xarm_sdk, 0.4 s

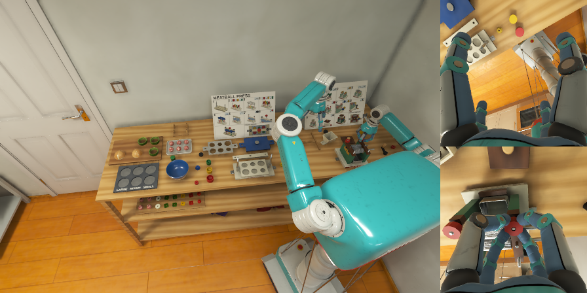R 440 -471 126, 1 2 -100, -92 -39 -2, 17, tips 0 -15 122, 15 0 122, 0 15 122, -15 0 122. L 468 -39 417, 0 0 -100, -1 -100 0, 126, tips 0 73 123, 73 0 123, 0 -73 123, -73 0 123. Base. Camera -163 640 1211, 62 -21 -76, -36 -93 -4
right.set_servo_cartesian([439.9, -470.7, 125.9, -178.8, 0.7, -67.2])
right.set_gripper_position(114)
right.move_thumb(0.0, -14.9, 121.8)
right.move_index(15.2, 0.0, 122.1)
right.move_middle(0.0, 15.5, 122.1)
right.move_ring(-15.2, 0.0, 121.7)
left.set_servo_cartesian([468.4, -39.2, 417.3, -179.9, -0.3, -0.4])
left.set_gripper_position(850)
left.move_thumb(0.0, 72.7, 123.1)
left.move_index(72.8, 0.0, 123.1)
left.move_middle(0.0, -72.8, 123.1)
left.move_ring(-72.8, 0.0, 123.1)
base.move(0.0, 0.0, 0.0)

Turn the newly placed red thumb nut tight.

right.set_servo_cartesian([438.8, -470.3, 126.1, -178.9, 0.8, -59.6])
right.set_gripper_position(117)
right.move_thumb(0.0, -16.6, 122.0)
right.move_index(16.9, 0.0, 122.3)
right.move_middle(0.0, 17.1, 122.2)
right.move_ring(-16.9, 0.0, 121.8)
left.set_servo_cartesian([468.3, -39.2, 417.2, -179.9, -0.3, -0.4])
